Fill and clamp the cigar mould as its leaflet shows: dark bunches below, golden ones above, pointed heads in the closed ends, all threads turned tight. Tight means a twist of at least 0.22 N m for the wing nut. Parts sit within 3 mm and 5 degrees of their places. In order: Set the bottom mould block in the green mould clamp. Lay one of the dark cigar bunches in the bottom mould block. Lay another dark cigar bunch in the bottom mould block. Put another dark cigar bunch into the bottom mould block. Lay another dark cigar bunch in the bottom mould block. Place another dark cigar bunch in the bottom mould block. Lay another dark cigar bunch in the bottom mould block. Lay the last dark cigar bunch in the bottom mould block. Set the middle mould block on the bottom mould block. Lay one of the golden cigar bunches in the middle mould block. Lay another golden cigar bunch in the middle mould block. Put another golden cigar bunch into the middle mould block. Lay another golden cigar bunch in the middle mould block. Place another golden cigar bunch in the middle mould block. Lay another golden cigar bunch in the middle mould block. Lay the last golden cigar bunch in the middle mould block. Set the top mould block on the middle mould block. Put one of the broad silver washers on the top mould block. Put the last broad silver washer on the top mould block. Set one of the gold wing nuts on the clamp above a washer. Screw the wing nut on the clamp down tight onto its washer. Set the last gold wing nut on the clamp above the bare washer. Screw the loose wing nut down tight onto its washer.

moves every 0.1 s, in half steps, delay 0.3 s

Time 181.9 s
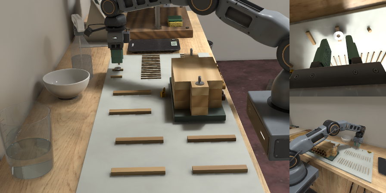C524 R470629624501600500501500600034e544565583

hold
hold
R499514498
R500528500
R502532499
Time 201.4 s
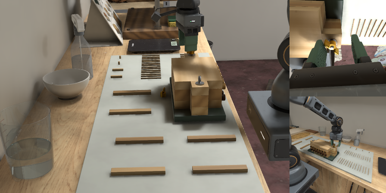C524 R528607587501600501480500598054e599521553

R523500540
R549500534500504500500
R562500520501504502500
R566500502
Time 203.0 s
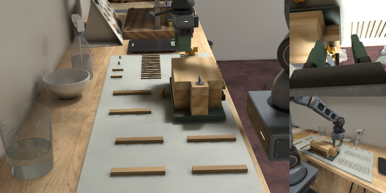C524 R524608589501600500490500600054e595521555

R558500522501504502500
R565500505500502500500
R564500490499502498500
R545500475500504500500
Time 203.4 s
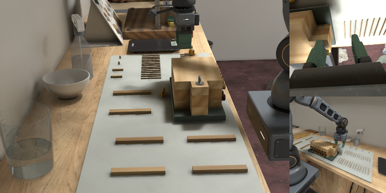C524 R528608595500600500494500600054e594522556

R522502464
R492502462499502498500
R468500465499502498500
R446500478499504498500
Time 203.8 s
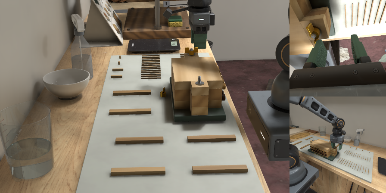C524 R539608593499600500497500600053e603520551

R436500493500504500500
R438502511500504500500
R456502520
R492500502499502503500
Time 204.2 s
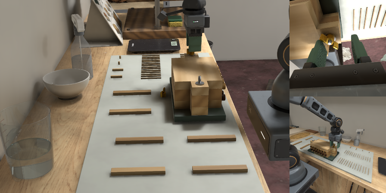C524 R532608587501600500499500600054e601520552

R525498478499502503461
R539498467
R534500474
R518502486
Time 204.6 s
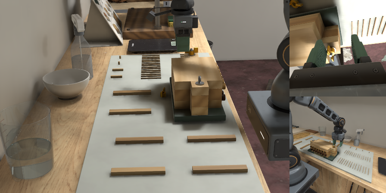C524 R526608588501600500500500600054e594521555

hold
hold
hold
hold
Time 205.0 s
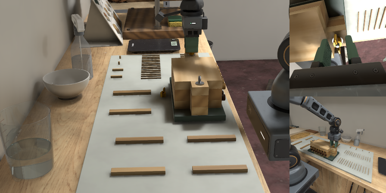C524 R532608584500600500501500600029e601520551

hold
R500500500500524500500
R500502500500548500500
R500502500500562500500
R500500500499560498500
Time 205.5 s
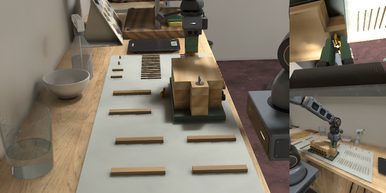C524 R532608584500600500501500600015e601520551

R500500500499556498497
R500500500500552500496
R500500500500546500509
R500500500500542500500
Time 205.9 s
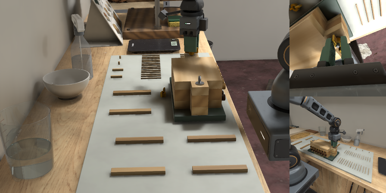C524 R532608584500600500538500592016e601520551

R500500500500540500500
R500500500500540500500
R500500500500538500500
R500500500500538500500
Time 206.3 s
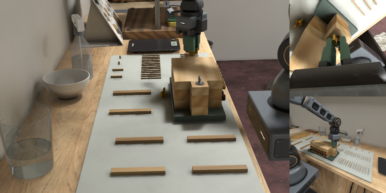C524 R532608584501600500567500574013e601520552

R500500500500538500500
R500500500500538500500
R500500500500530500500
R500500500500520500500
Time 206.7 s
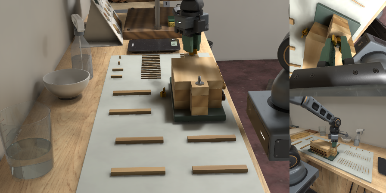C524 R532608584501600500585500553016e601520551

R500500500500516500500
R500500500500516500500
R500500500500516500500
R500500500500496500500
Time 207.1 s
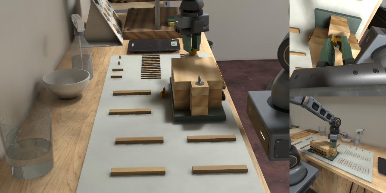C524 R532608584501600500594500535018e601520551

R500500500500490500500
hold
hold
hold
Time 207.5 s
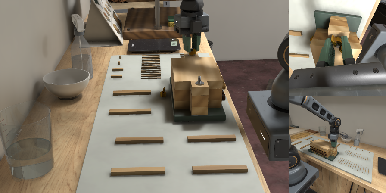C524 R532608584501600500595499531018e601520552

R502500499500502500513
hold
hold
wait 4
R498500501
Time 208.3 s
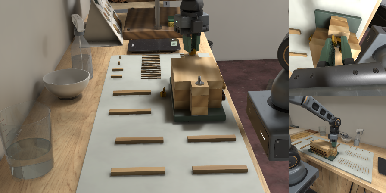C524 R532608584501600500594500533018e601520551

R498488501
R500468500
R487458488497486495500
R467466470494460485500
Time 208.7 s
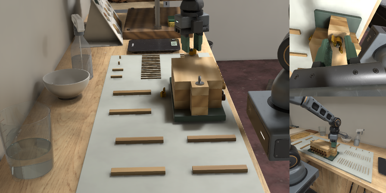C524 R532608584501600500595499532030e601520551

R445478454490438476526
R433480444484424472500
R431482441477420473500
R429486440473420473500
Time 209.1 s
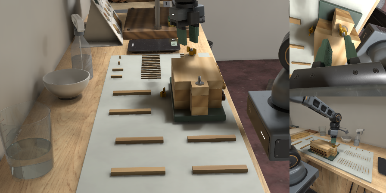C524 R527601580508600498587494549030e600520552

R437518447473430478500
R451566458477446482500
R471602474485466488500
R485614488490484494500
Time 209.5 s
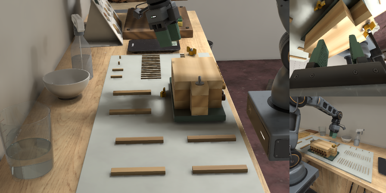C524 R513598568530595493545493589051e581524555

R495604496
R500584500
R500560500501500502500
R500536500
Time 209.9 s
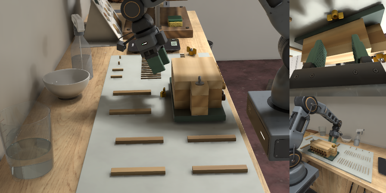C524 R508618563539592491525499597056e565532556

R500518500
R501506502
hold
hold
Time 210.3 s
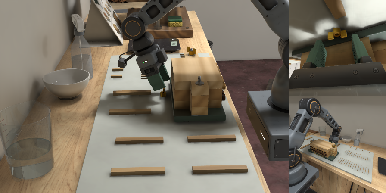C524 R508629563539592491525499597056e559536556

hold
R500514500500502500500
R502528499500504500500
R502530499500506500500
R502522499500504500478
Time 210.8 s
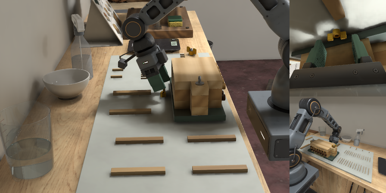C524 R508630563538592491525499597056e559536557

R500512500
hold
hold
hold
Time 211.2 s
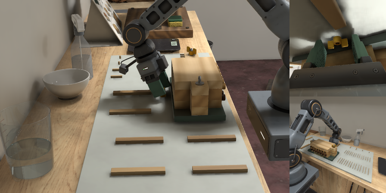C524 R508635563538592490528499596056e557538557

R501502497
R501500497
R501484497498500501492
R500460500
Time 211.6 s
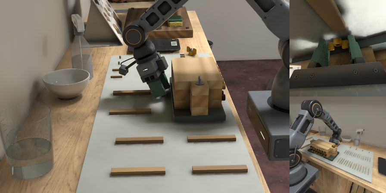C524 R508635563538592490528499596042e557538557

R501434502
R502416499
R504398491501494502500
R509390482499484503500
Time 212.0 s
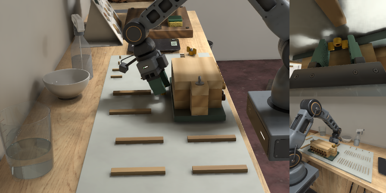C524 R508632562538592489528500596041e559537557

R524410459500464504500
R534436435500444509500
R545466416500430509500
R549484412501424506500
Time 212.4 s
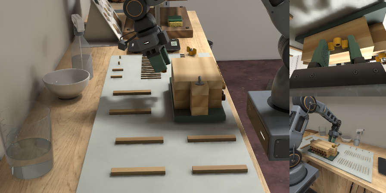C524 R509612561537593491523500597041e568530555

R549496412503422501500
R549496412504422498500
R548494415504426495500
R544494424504432494500
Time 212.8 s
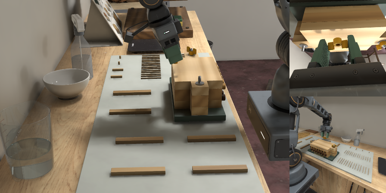C524 R517603545532595508477500597041e581524547

R535496437504444491500
R525498453504460491500
R513504473502478495500
R504510491
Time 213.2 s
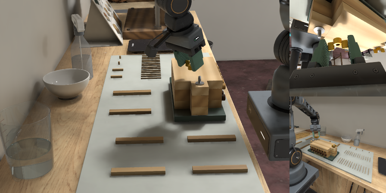C524 R527602528524593526430498572041e589522543

R500510500
hold
hold
hold
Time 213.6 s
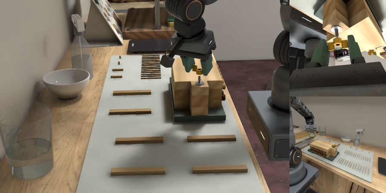C524 R531602521522592533417500556041e590522541

R500500500501500502500
R502502499
R502506499501498502500
R500508500
R500510500
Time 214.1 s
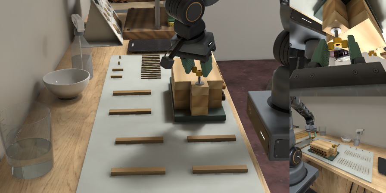C524 R531603521522592533418499557041e589522541

R500510500
R500510500
R500510500
R500510500
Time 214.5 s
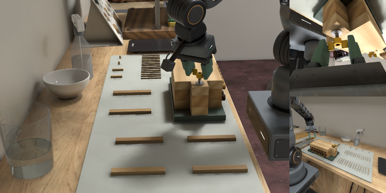C524 R531605521521592533417499556041e589523540

R500512500
hold
hold
hold
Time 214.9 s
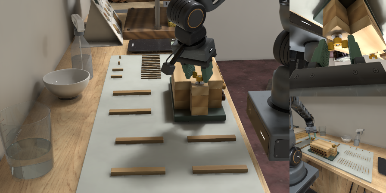C524 R531607521521592533417499556041e589523540

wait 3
R500506500500516500500
R500506500500532500500
R500506500500540500500
R500506500500542500500
R500506500500542500500
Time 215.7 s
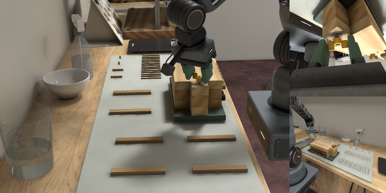C524 R531607521522592533419499559041e588523540

R500506500500542500500
R500506500500540500500
R500506500500538500513
R500506500500526500500
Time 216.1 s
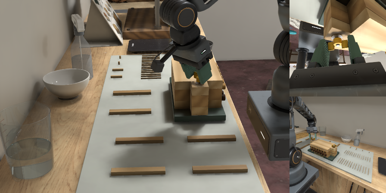C524 R531607521531592525440499580041e586523540

hold
hold
hold
R500498500
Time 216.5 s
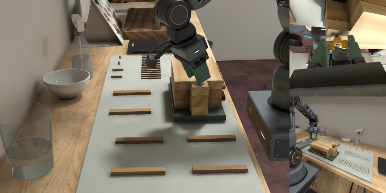C524 R531607521536592517461499592042e585524541

R497498499499500503500
R492498497494500514500
R487498497489500526500
R485496497485500532500
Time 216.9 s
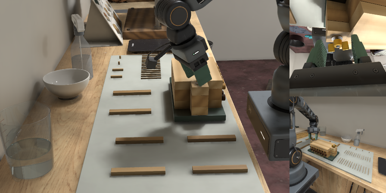C524 R531608521536592516462498592054e584524541

R482496496484500535500
R481496494486500534500
R481496498487500531500
R472496516490500521500
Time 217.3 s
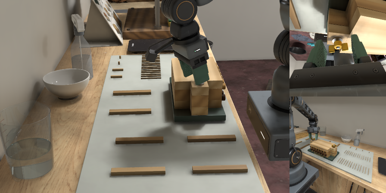C524 R529608521521597510462499592054e590522543

R465498536
R473500543499502503500
R492500542
R521500541500504500500
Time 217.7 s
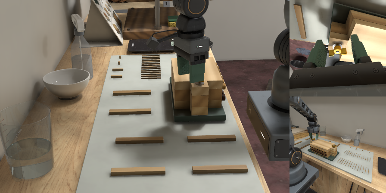C524 R524607521501600501462499592054e597521546

R541500540
R558500529502504499500
R565500516502504499500
R555500494
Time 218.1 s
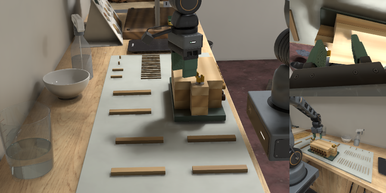C524 R522607530500600500464500593055e598521547

R538502478500502500500
R514502466500504500500
R492500459499504498500
R464500460499504498500
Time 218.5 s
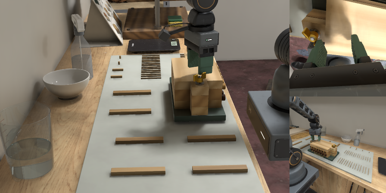C524 R534607533500600500466499594054e609520550

R445500467
R436500485500504500500
R441500503500504500500
R459500521500504500500
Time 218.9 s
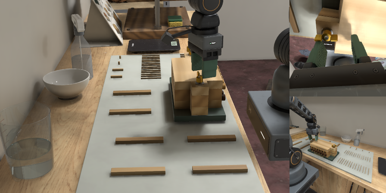C524 R533607526500600501469499595054e607520549

R481500532
R509500540501504502500
R533500542501504502500
R555500533500504500500
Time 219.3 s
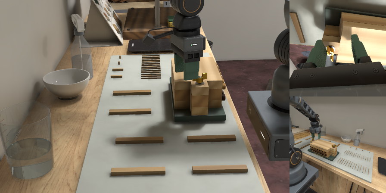C524 R522607526501600501471500596055e596521546

R565500518
R563500499500502500500
R547500483500504500500
R525502469
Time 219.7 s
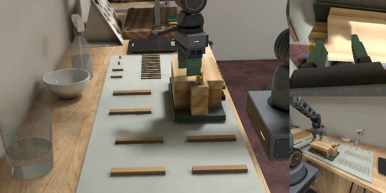C524 R527607533500600501474499597054e603520548

R500502462499504498500
R473500460500504500500
R451500467500504500500
R437500483
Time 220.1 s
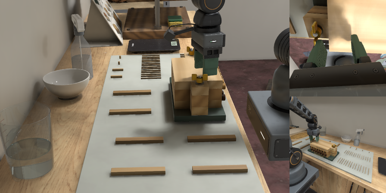C524 R537607531500600501476499597054e611520551

R437500501500504500500
R453500517
R473500530498504501500
R499500537498504501500
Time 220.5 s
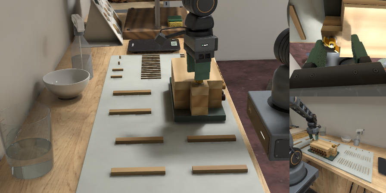C524 R529607524500600501479499598054e602520548

R523500540500504500500
R549500534502504499500
R562500520500504500500
R564500503500502500500
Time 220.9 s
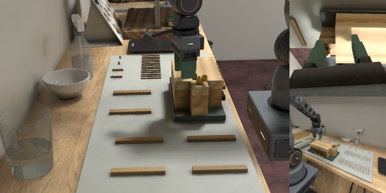C524 R522607529500600500482500598055e598521547

R556500487500502500500
R535502471502504499500
R510502463
R483502462500504500500
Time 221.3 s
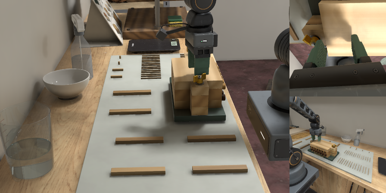C524 R533607534500600500484500599054e609520550

R460500466
R443500480499504498500
R432500494498504501500
R442500514498504501500
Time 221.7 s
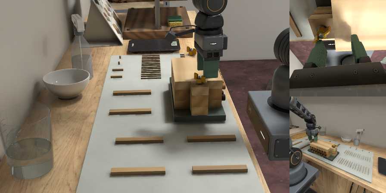C524 R536607528500600501487499599054e610520550

R463500528
R490500537500504500500
R513500538501504502500
R540500534501504502500
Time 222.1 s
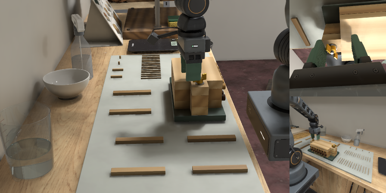C524 R525608526500600501490500599054e599521547

R558500522500504500500
R566500507
R564500490502502499500
R543500474502504499500
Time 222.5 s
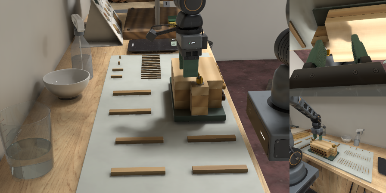C524 R526608533500600500493500600055e602520548

R520502465500504500500
R492502463500504500500
R469500466
R446500478499502498500
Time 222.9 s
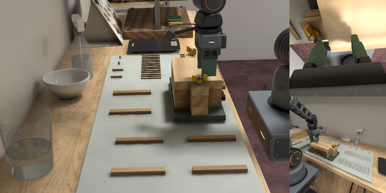C524 R538608531500600501495499600053e612520551

R435500491498504501500
R437500510498504501500
R454500519500504500500
R493500504
